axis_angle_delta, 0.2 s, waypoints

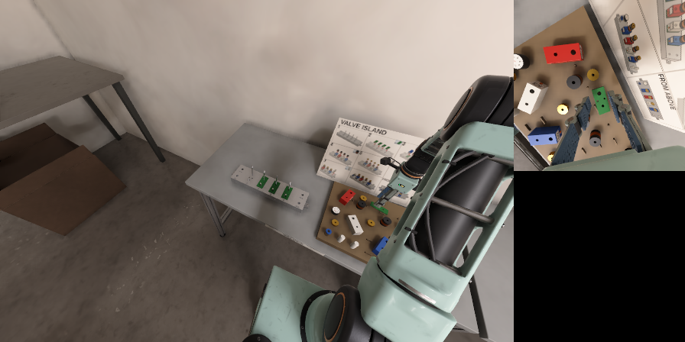R 546 -167 58, 0 0 -100, 96 -29 0, 41. Base. Head 24 50. Camera -10 166 694, 59 26 -77, 40 -92 0

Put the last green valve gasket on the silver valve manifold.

position: 0.0 0.0 -2.2; rotation: -0.27 -0.94 0.21 0.1
base: 0.0 0.0 0.0
